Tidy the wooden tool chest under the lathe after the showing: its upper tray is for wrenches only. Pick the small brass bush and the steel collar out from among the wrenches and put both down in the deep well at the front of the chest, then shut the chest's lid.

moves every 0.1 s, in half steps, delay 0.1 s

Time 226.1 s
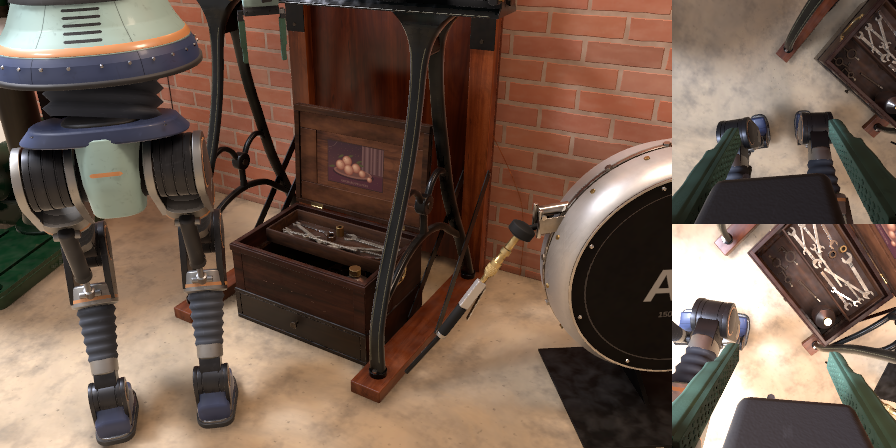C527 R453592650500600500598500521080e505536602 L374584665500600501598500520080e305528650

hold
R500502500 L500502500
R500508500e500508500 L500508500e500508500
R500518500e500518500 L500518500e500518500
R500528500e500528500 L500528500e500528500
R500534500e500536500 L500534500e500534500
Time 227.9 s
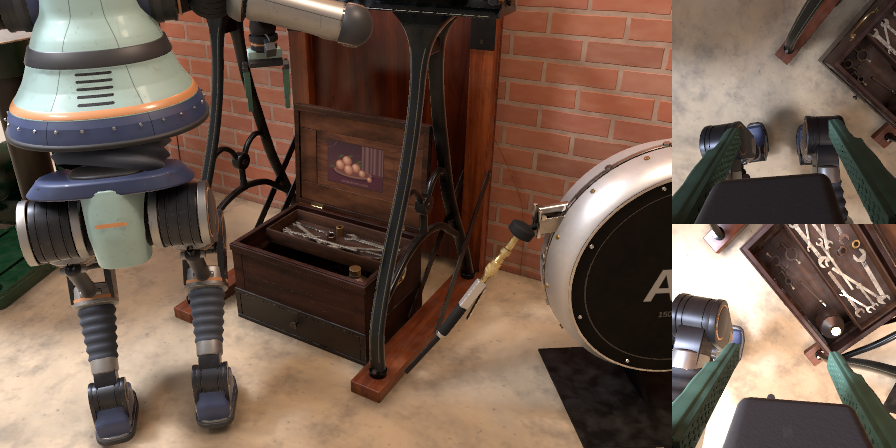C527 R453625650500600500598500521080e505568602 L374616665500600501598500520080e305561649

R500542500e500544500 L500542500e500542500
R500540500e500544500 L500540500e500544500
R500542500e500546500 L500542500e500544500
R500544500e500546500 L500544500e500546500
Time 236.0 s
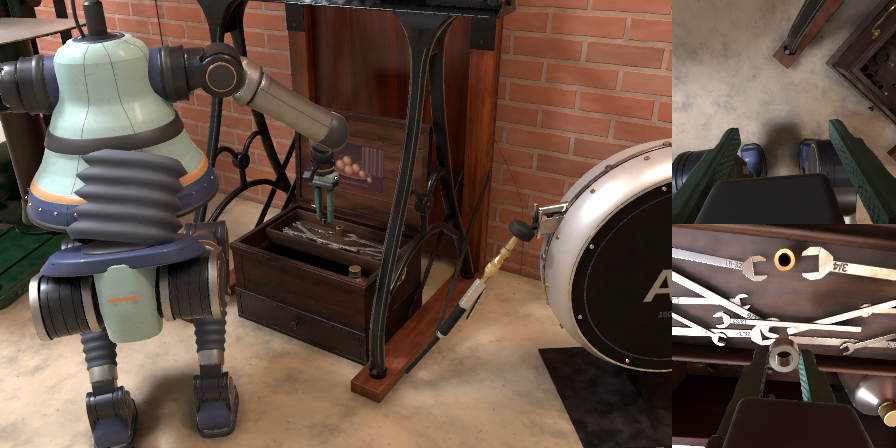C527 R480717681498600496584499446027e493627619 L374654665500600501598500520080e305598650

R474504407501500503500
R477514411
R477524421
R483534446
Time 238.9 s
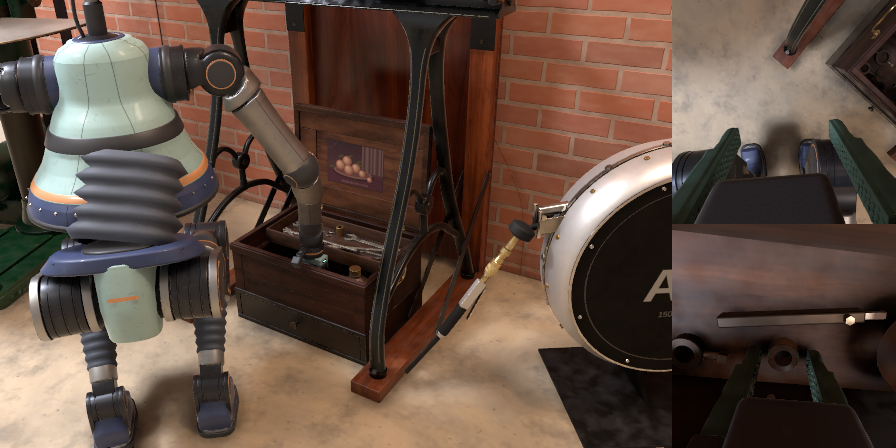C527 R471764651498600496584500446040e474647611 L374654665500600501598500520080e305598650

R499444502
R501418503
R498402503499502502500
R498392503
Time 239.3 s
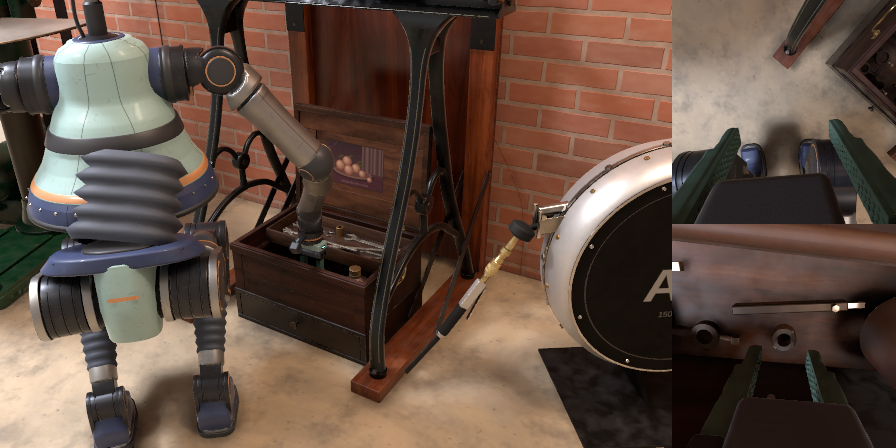C527 R472751651498600496584499446040e483641606 L374654665500600501598500520080e305598650

R498392506
R504394519503500499500e556424505
R510400535506500499500e547428516
R521418559507502497500
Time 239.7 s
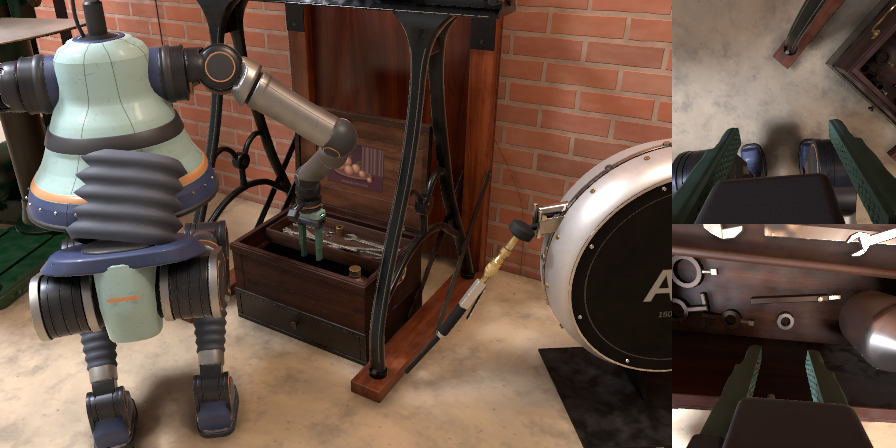C527 R473725655499600498584500446040e498622604 L374654665500600501598500520080e305598650

R529440581508502495500
R537464598509500494500
R540484604512500493500
R538496603513500492500
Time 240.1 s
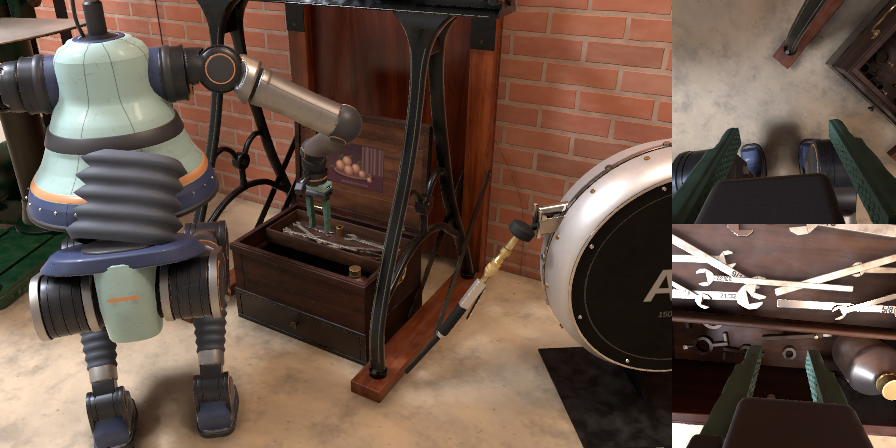C527 R479716672502600503584500445040e499620610 L374654665500600501598500520080e305598650

R541500605513500492500
R540510600511500490500
R537520593510500492500
R529532569508500495500
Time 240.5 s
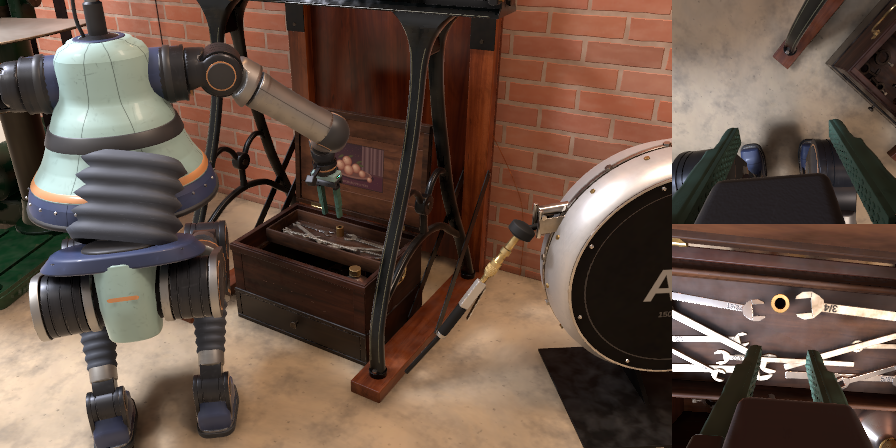C527 R487717694508599512584500445040e492628620 L374654665500600501598500520080e305598650

R520538539505500496500
R511526516
hold
hold
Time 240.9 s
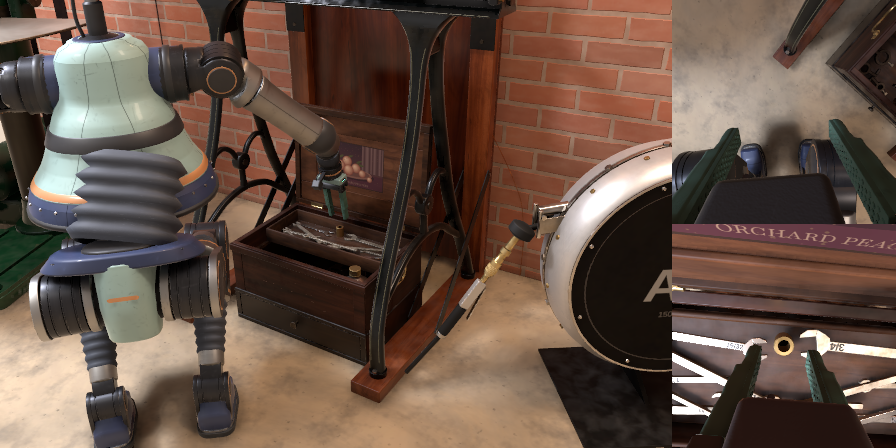C527 R491723702510598514584500445040e484633628 L374654665500600501598500520080e305598650

R500500500
R500504500
R500518500
R502532501
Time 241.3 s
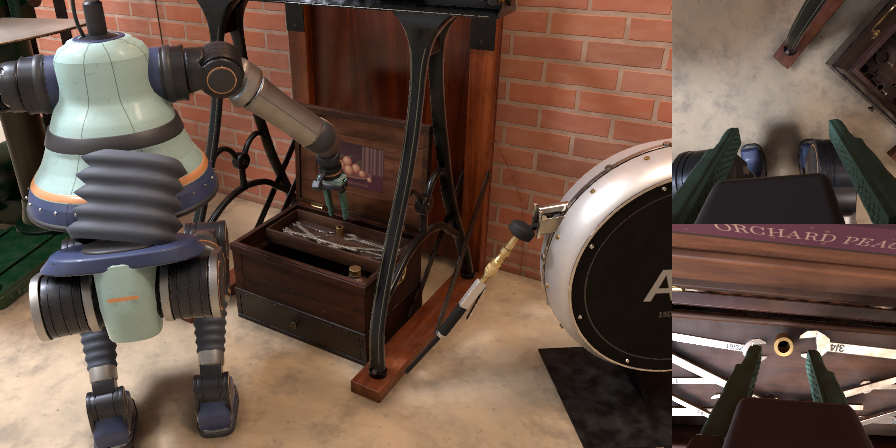C527 R491725702510598515583500445040e483634629 L374654665500600501598500520080e305598650

R502540501500498500500
R503542499
R502538501
R500530500
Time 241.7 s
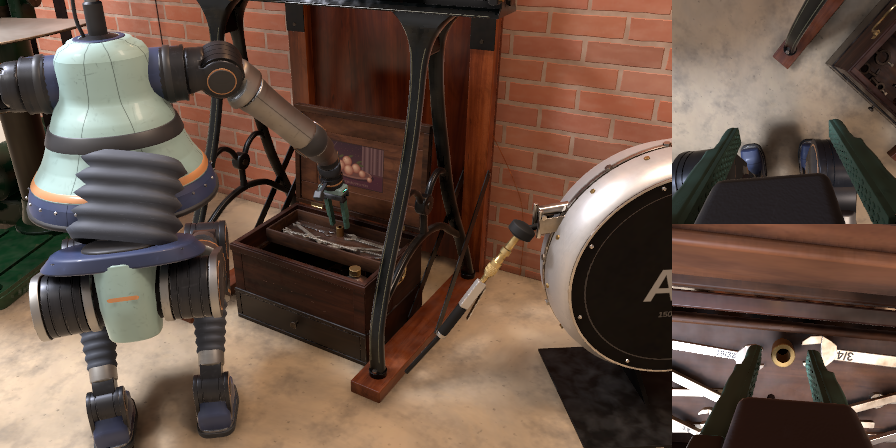C527 R491732702510598515584500446040e478636632 L374654665500600501598500520080e305598650

R500518500
hold
hold
hold
R501500498500500500460
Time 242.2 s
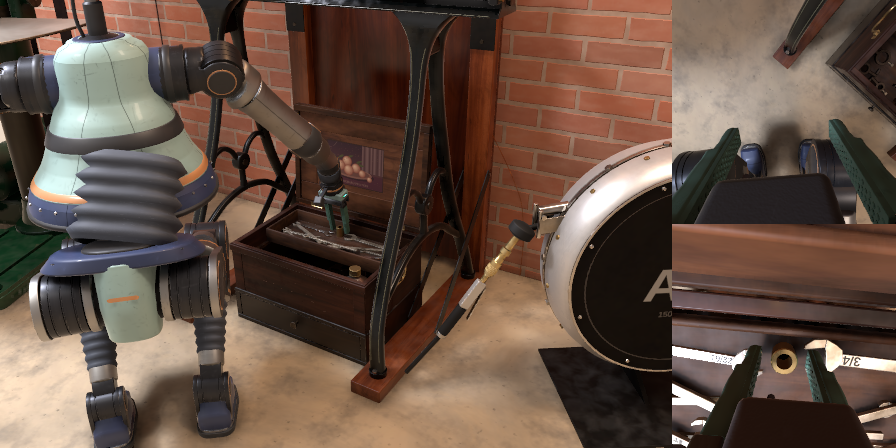C527 R491736703510598515584500446040e475638634 L374654665500600501598500520080e305598650

hold
hold
hold
hold
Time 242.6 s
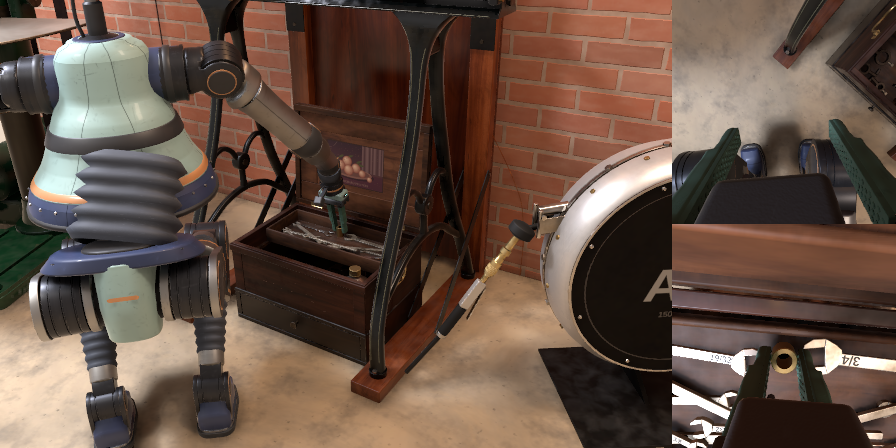C527 R491736702510598515584500446022e475638634 L374654665500600501598500520080e305598650

hold
R500486500
R500462500
R493438496501500503500
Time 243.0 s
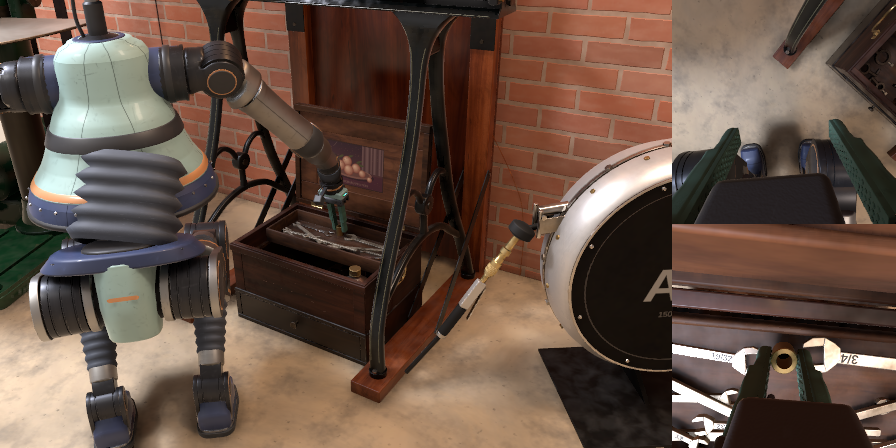C527 R491733702510598515584500446022e476637633 L374654665500600501598500520080e305598650

R483422486
R466426471
R446448451
R432474439e534478455
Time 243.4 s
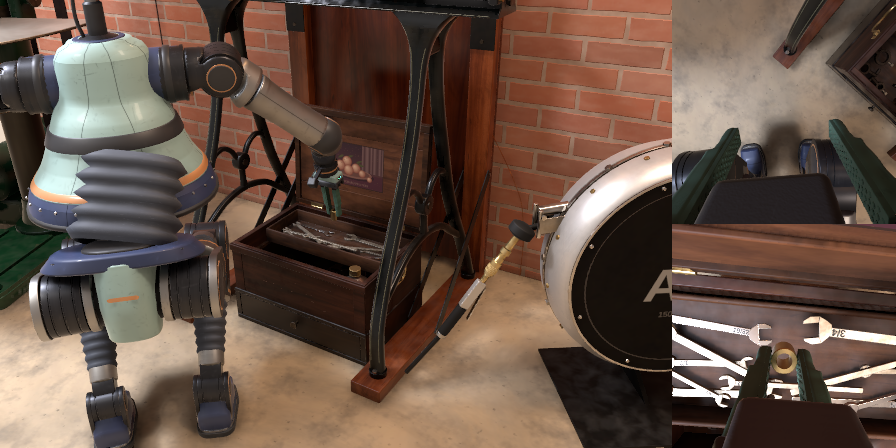C527 R484717695509598515584500446022e489631621 L374654665500600501598500520080e305598650

R425492435e522486462
R425502432
R423504431
R426510433
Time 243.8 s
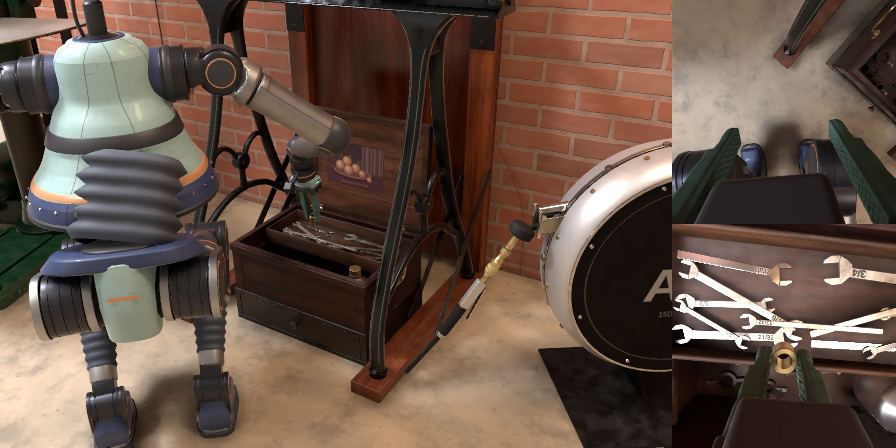C527 R469717681509598515584500445022e493629613 L374654665500600501598500520080e305598650

R430520436
R444530450
R466538468
R485534483
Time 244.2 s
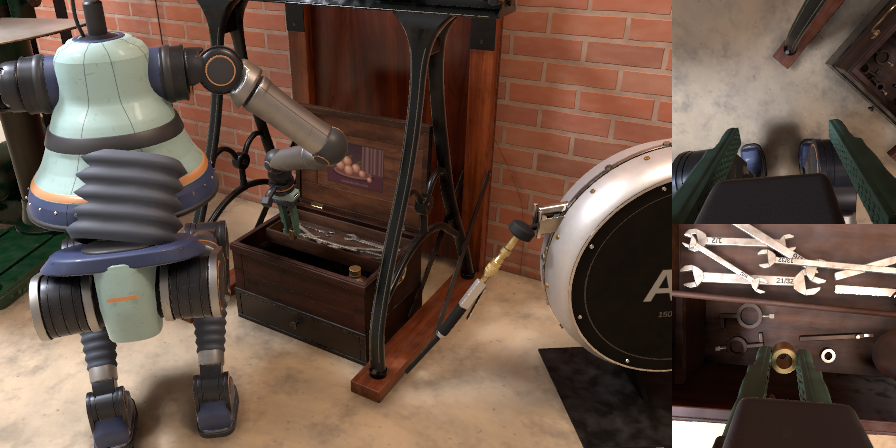C527 R458721670509598515584500445022e491633608 L374654665500600501598500520080e305598650

hold
hold
hold
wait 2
R501500503
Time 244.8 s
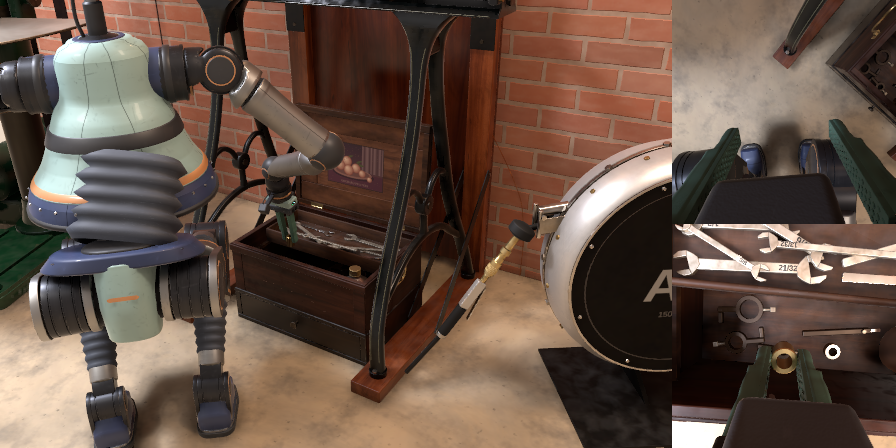C527 R457725669509598515584500445022e489635607 L374654665500600501598500520080e305598650

hold
hold
hold
R501526498
R499556497
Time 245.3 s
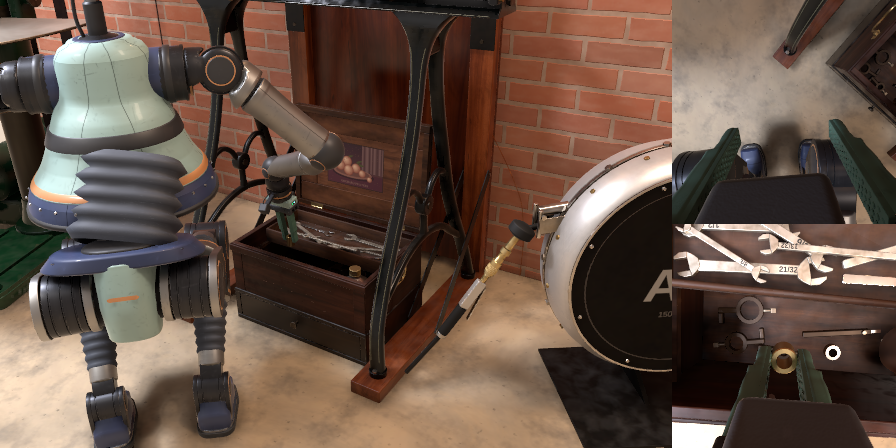C527 R457725670509598515584500445022e488636607 L374654665500600501598500520080e305598650

R499580497
R499596497
R501600498500498500500
R499596497
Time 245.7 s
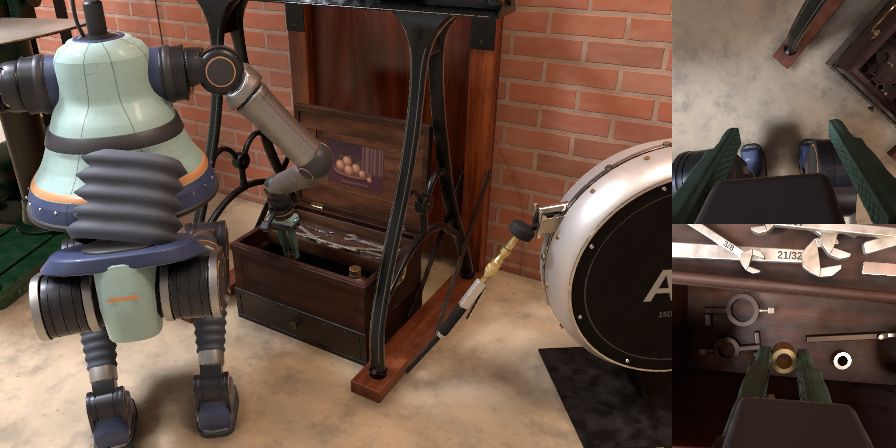C527 R457741669509599514584500445022e481642608 L374654665500600501598500520080e305598650

R499578497
R499558497
R503540499
R501530498
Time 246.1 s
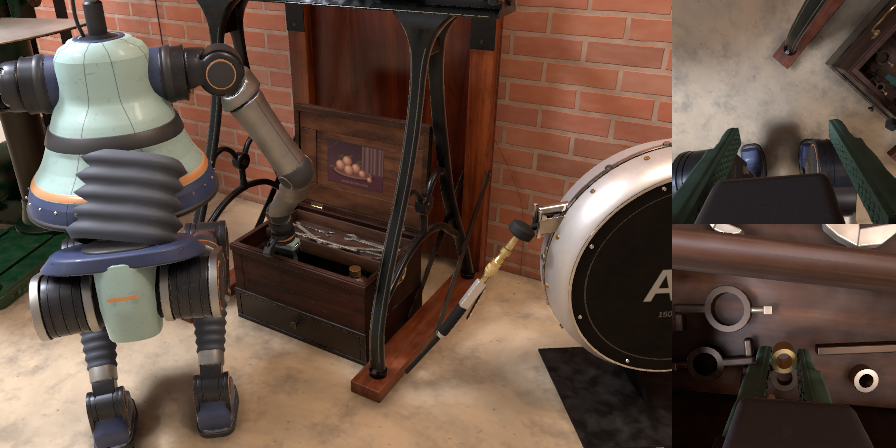C527 R456759669509599515584500446022e468650613 L374654665500600501598500520080e305598650

R500516500
hold
hold
hold
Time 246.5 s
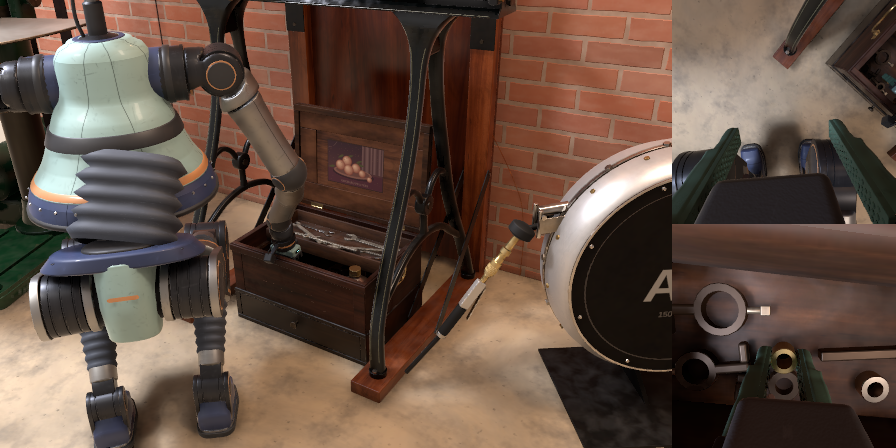C527 R456762669509599515584500446022e466651614 L374654665500600501598500520080e305598650

R500502500500500500514
hold
hold
hold
R500486500
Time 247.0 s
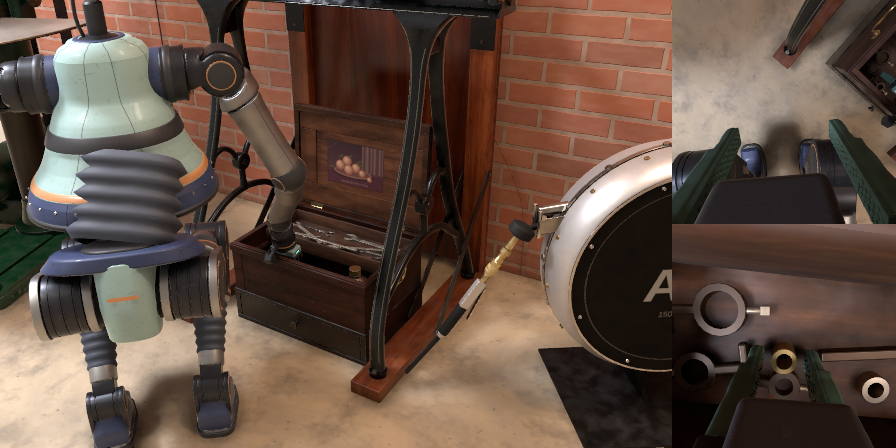C527 R456763669509599515584500446036e466651614 L374654665500600501598500520080e305598650

R500464500
R502440501e550476482
R500420500e560468481
R500408500e560462481
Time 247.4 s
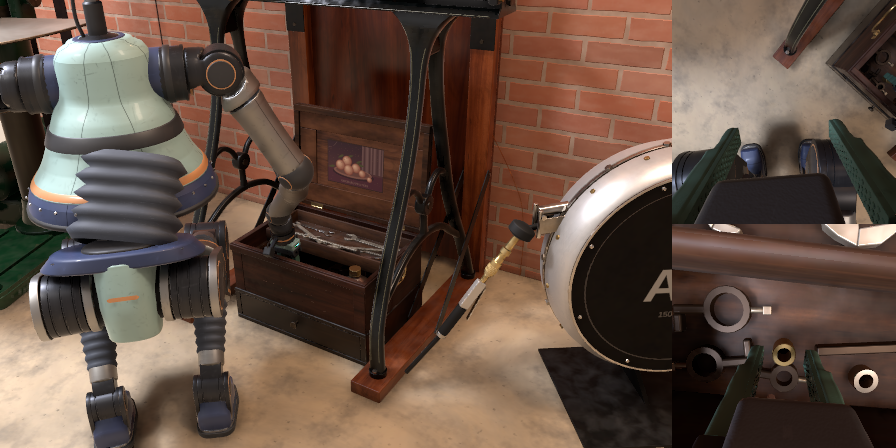C527 R456755669509598515584500446036e472648611 L374654665500600501598500520080e305598650

R500404500497502501500e555460485
R503402499496502502500e554456494
R507402497491502506500
R515402495485500509500
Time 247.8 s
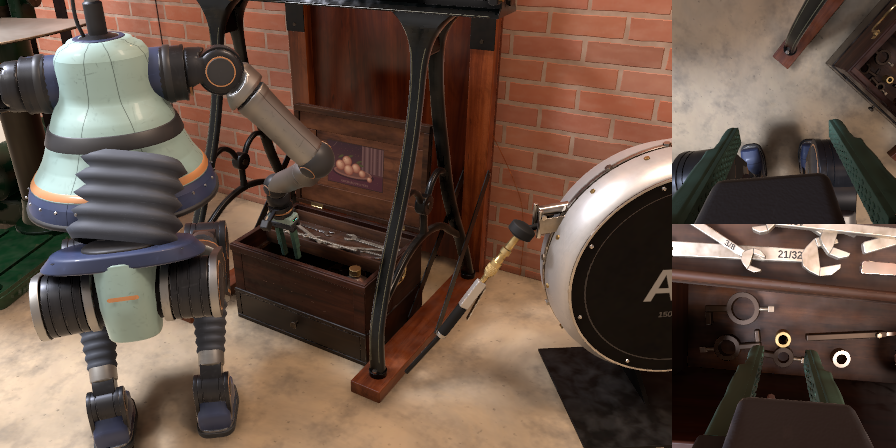C527 R457732669508599513584500445036e487636608 L374654665500600501598500520080e305598650

R520406491481500511500
R521416490480500513500
R518432490482502512500
R510456495487502508500
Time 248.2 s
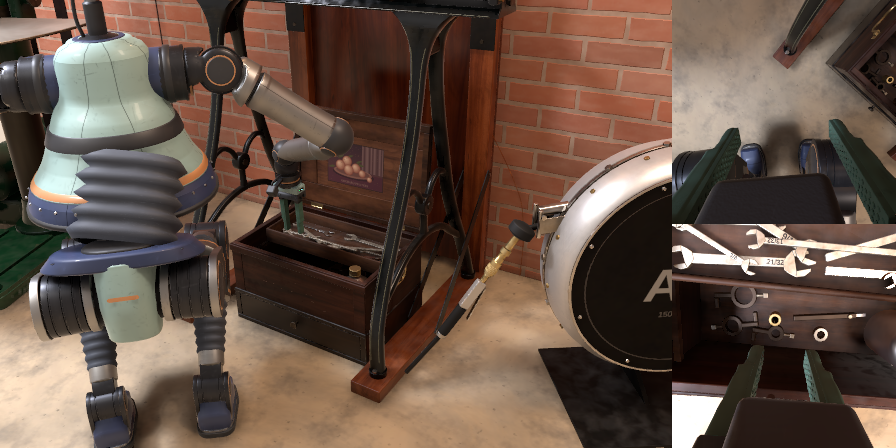C527 R461713666500600499584500446036e497624611 L374654665500600501598500520080e305598650

R504482498
hold
hold
hold
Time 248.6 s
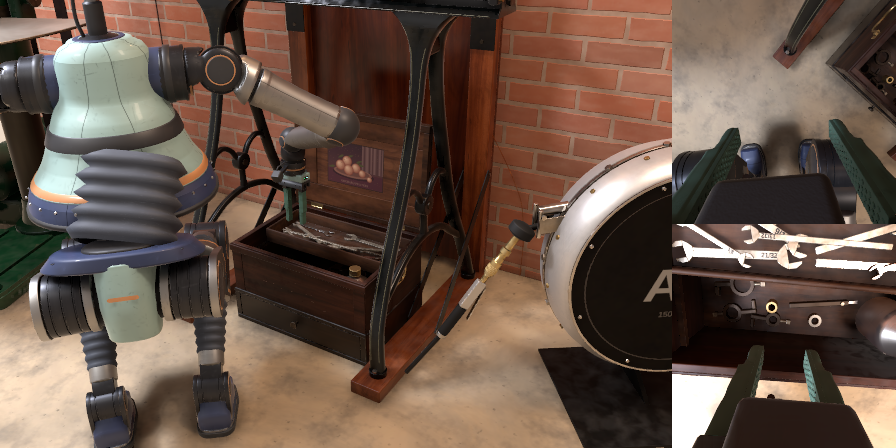C527 R462709666497600495584500445036e498622611 L374654665500600501598500520080e305598650

hold
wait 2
R509484504502490497528
R521464509503480492500
R529446514503474488500
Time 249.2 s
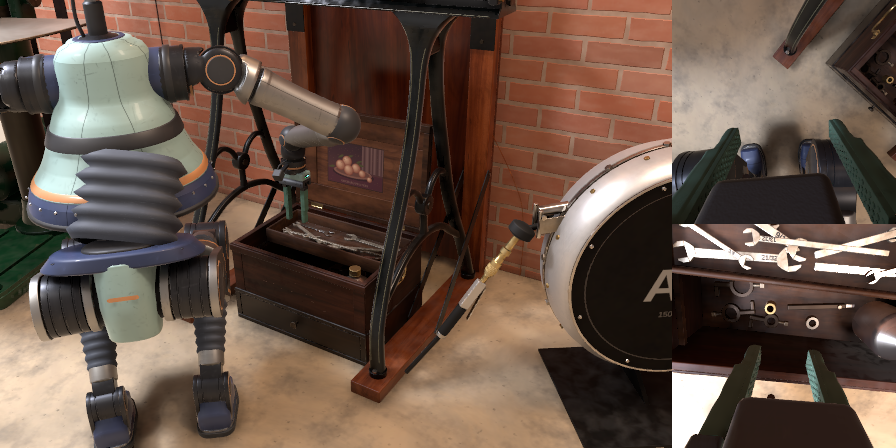C527 R464705667501600497587498451050e499619612 L374654665500600501598500520080e305598650

R534438517504468486500
R537434517504466483500
R540430516502466482500
R539430518502466482500
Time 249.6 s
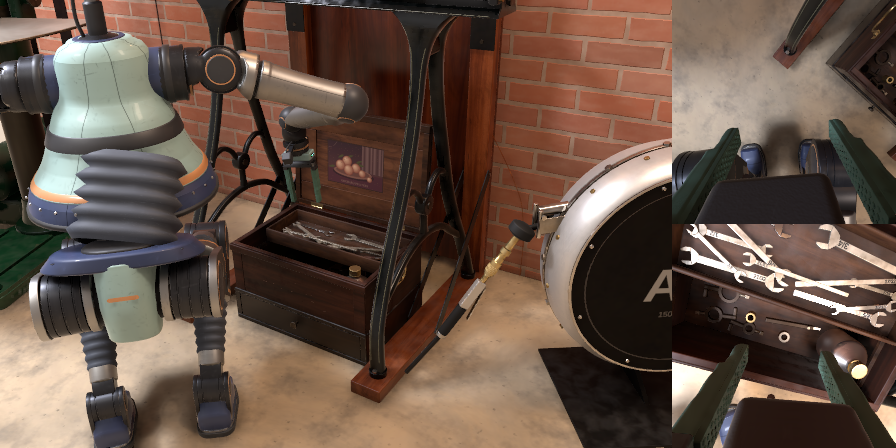C527 R472691670513599501596488474064e504606616 L374654665500600501598500520080e305598650

R540428519502464482500
R539430518499466483500
R539430518498466482500
R540430519496468481500
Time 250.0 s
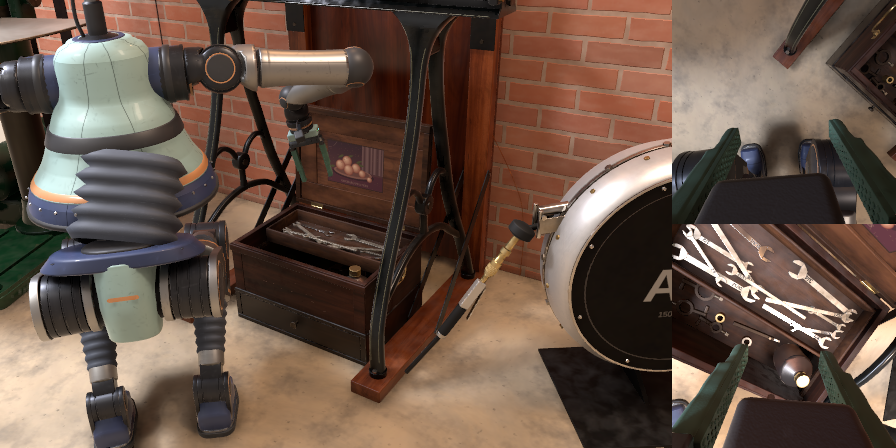C527 R479678673524597506597477496064e506591620 L374654665500600501598500520080e305598650

R542432520497468479500
R542436523498468482500
R548440526498468482500
R550446530498468482500
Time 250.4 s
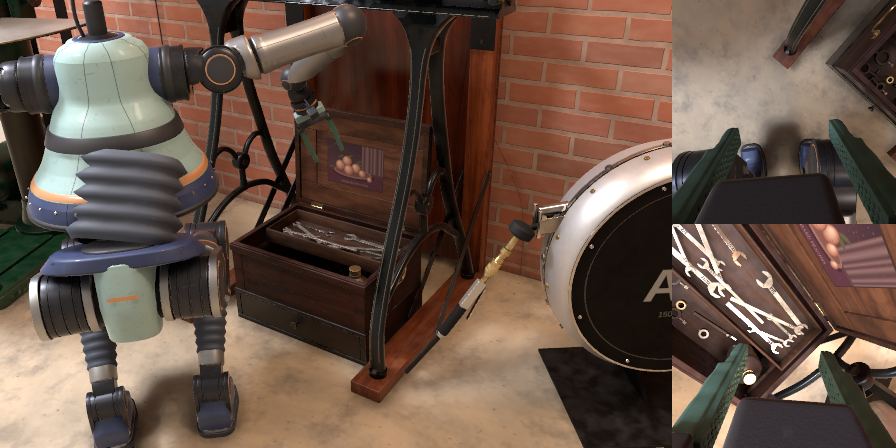C527 R489663678535593511591463520064e503568624 L374654665500600501598500520080e305598650

R550452533499468483500
R553458536500470481500
R555464540502470482500
R556472543501470484500
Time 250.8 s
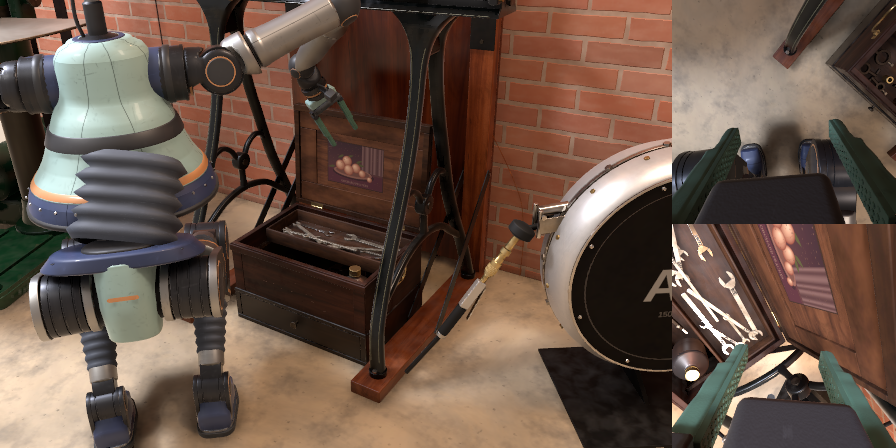C527 R500654685544587520578452540064e500558624 L374654665500600501598500520080e305598650

R556478546501470484500e492482502
R556484546504470483500
R555488547505470484500
R555494547505472484500
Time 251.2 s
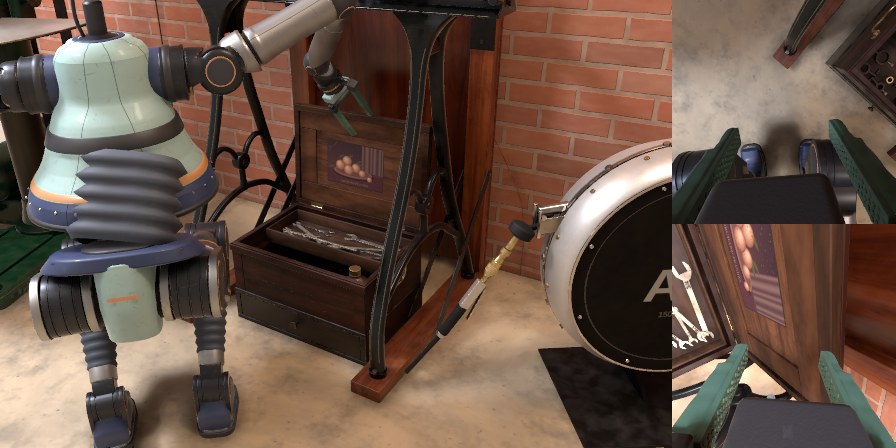C527 R512650695548582532561443555064e498554624 L374654665500600501598500520080e305598650

R555500547505472484500
R548502543506476487500
R537500536504482491500
R520500520502490494500
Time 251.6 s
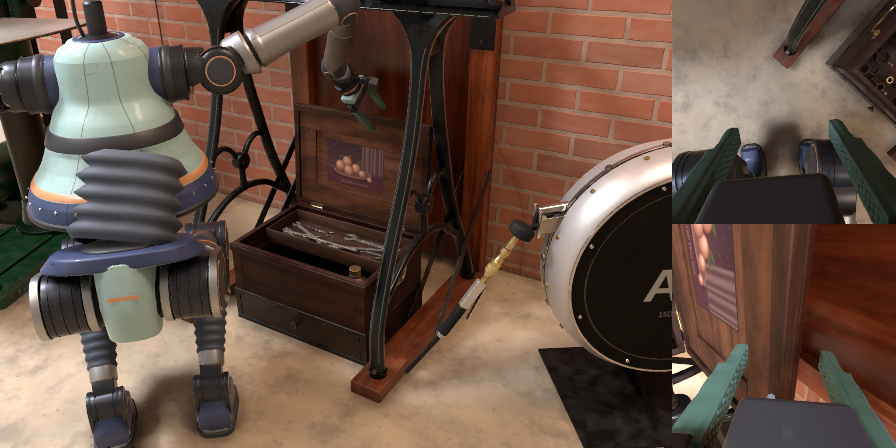C527 R524649706548575545542435563064e500558624 L374654665500600501598500520080e305598650

R507500507
hold
hold
R500524496502500501500
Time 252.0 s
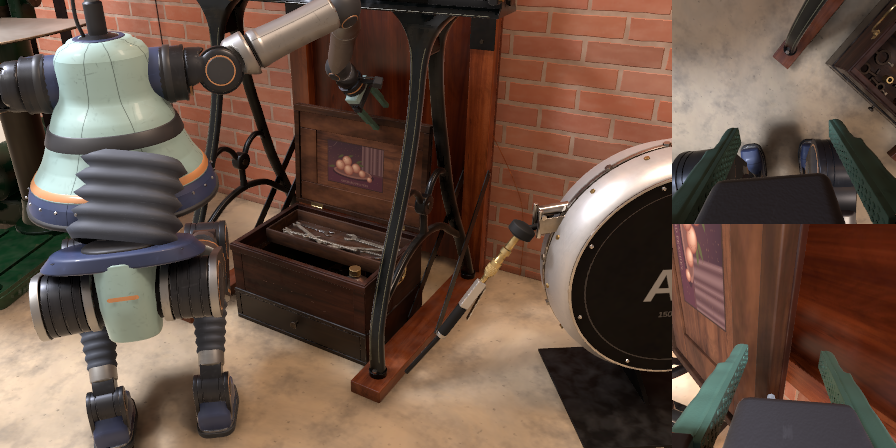C527 R525649707548574547540434563064e500559624 L374654665500600501598500520080e305598650

R498544489
R489544474500498504500
R474526459499494509500
R463512443500494512500
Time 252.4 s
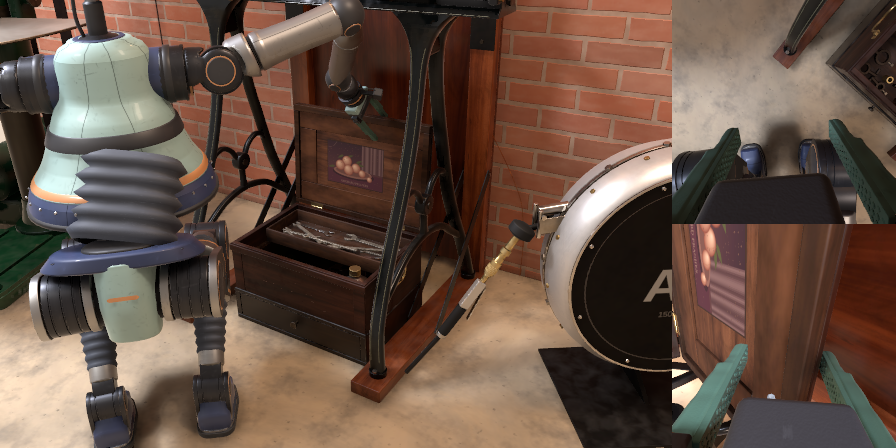C527 R522656702545575549541434563065e502561622 L374654665500600501598500520080e305598650

R454512427499494513500
R451512421497494512500
R451510421497494512500
R451510421498494511500
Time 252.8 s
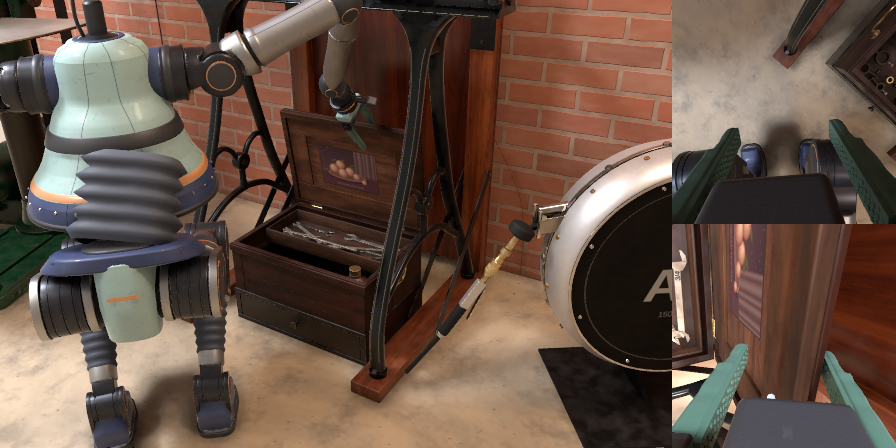C527 R512658687536579550543438566064e500554614 L374654665500600501598500520080e305598650

R451512421501492510500
R449518417502492511500
R447526413502492511500
R449540420505494508500
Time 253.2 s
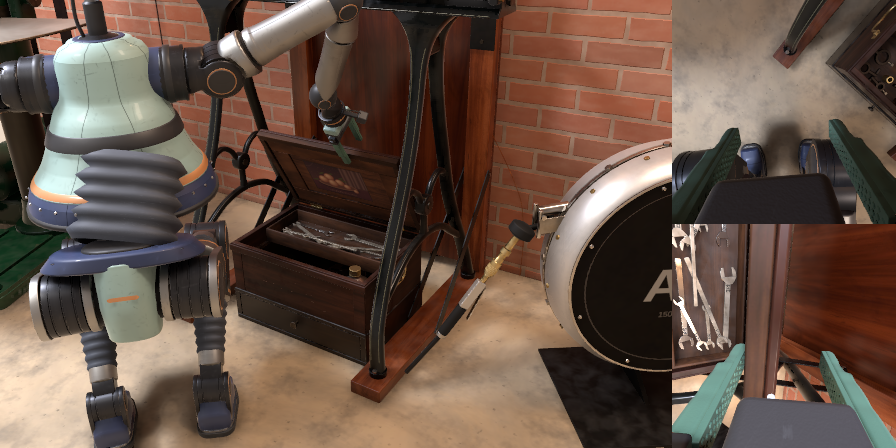C527 R501662669527580554544440567064e501553603 L374654665500600501598500520080e305598650

R451558421504494505500
R456572429505494503500
R460578433507496500500e524576525
R464584441507496497500e521590552
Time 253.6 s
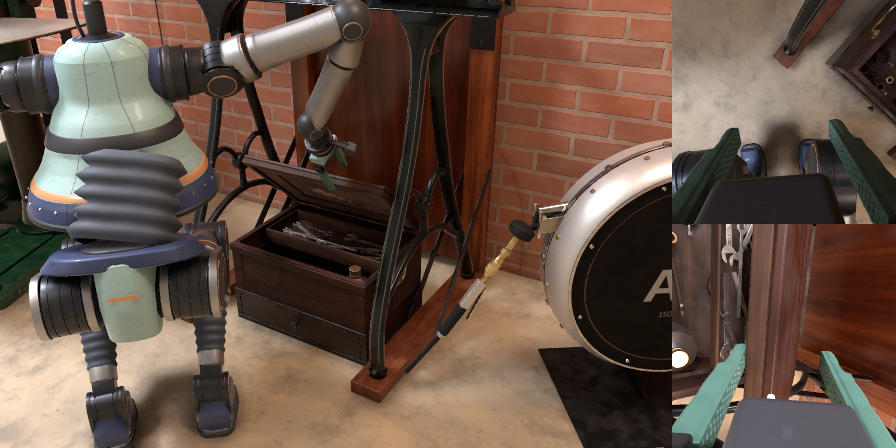C527 R491676654523578559544438565065e506566601 L374654665500600501598500520080e305598650

R466588445507496497500
R473590454508498495500
R475596458509498494500
R480596468512498493500
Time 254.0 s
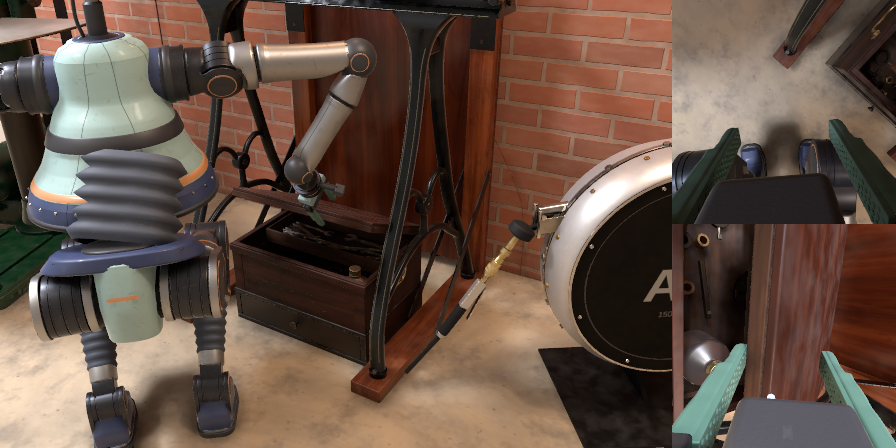C527 R484696643524573564541433562065e507592617 L374654665500600501598500520080e305598650

R484596473512500493500e462632537
R488590478510500492500
R492578483508502491500
R494556487
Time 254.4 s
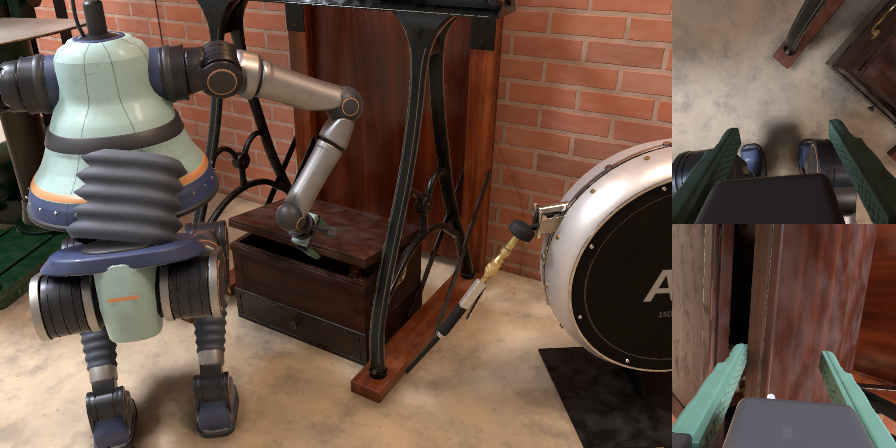C527 R481714638526567569538427557065e500613622 L374654665500600501598500520080e305598650

R494538487
R493522488
R493514488
R491508485
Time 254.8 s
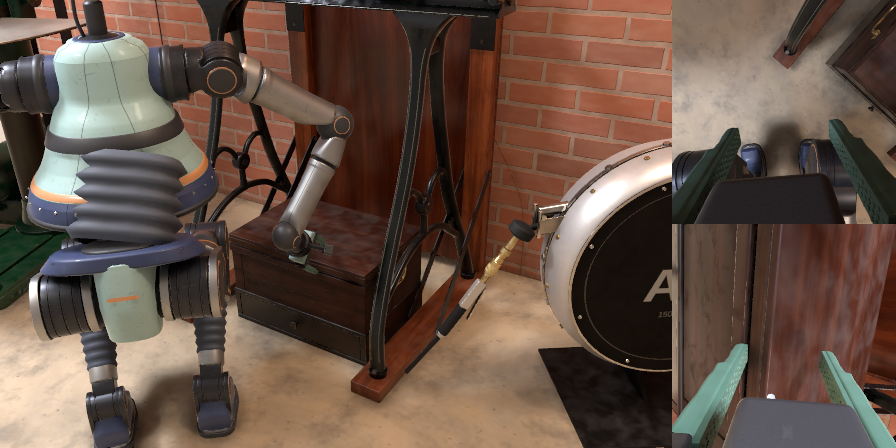C527 R479722636528566570537426556065e494624621 L374654665500600501598500520080e305598650

R489504481
R485492476
R486472477
R495440482
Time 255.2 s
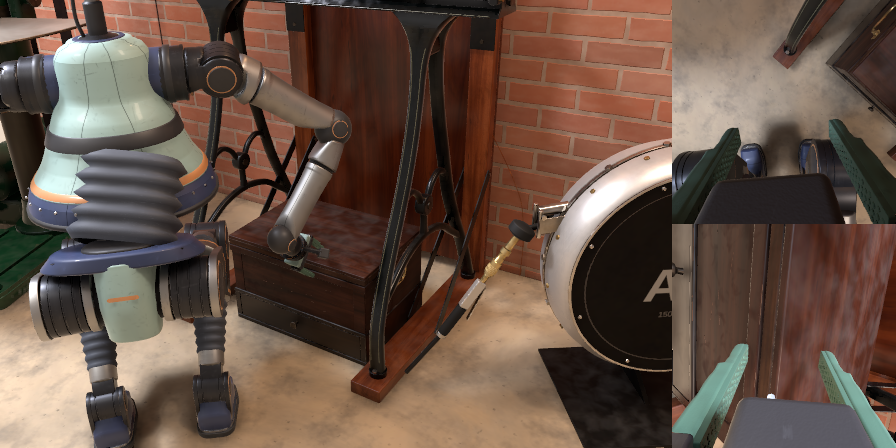C527 R476720631528566570537426556064e494625620 L374654665500600501598500520080e305598650

R505412489
R517398492
R525400490
R527414491
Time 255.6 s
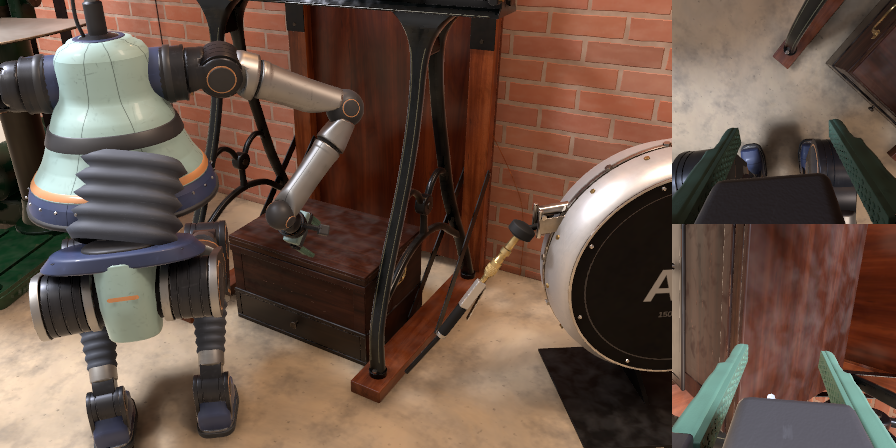C527 R479702629528566569537426556064e500614619 L374654665500600501598500520080e305598650

R523432494
R512462496
R504488498
hold
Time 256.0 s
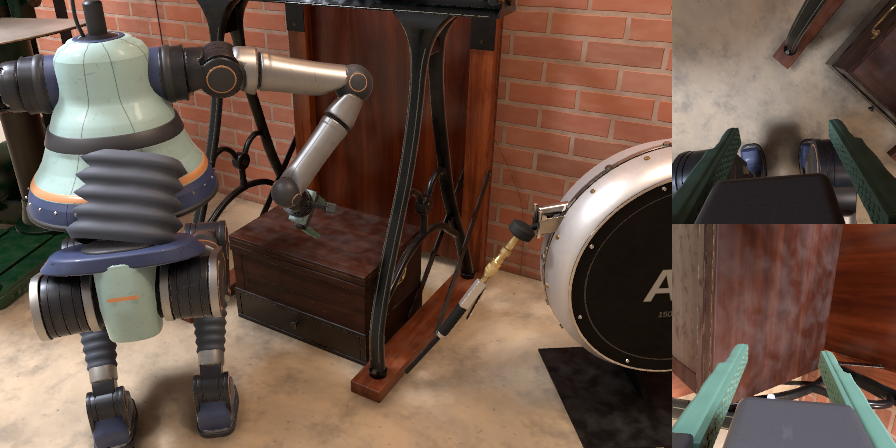C527 R483690627528566569537426556064e506599616 L374654665500600501598500520080e305598650

hold
hold
hold
hold
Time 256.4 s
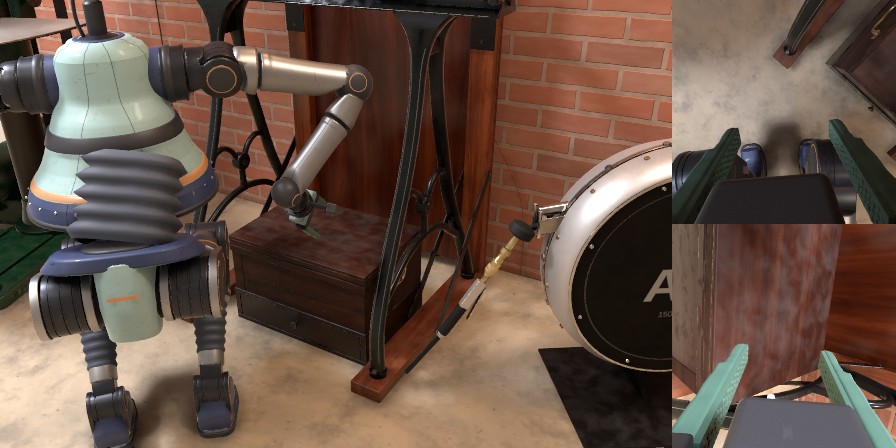C527 R483690627528566570537426556064e506600616 L374654665500600501598500520080e305598650

hold
hold
hold
hold
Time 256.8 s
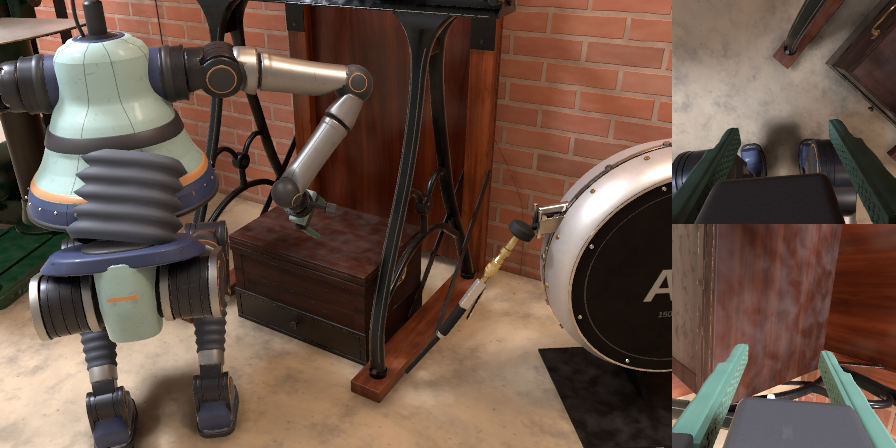C527 R483690627528566570537426556064e506600616 L374654665500600501598500520080e305598650

done
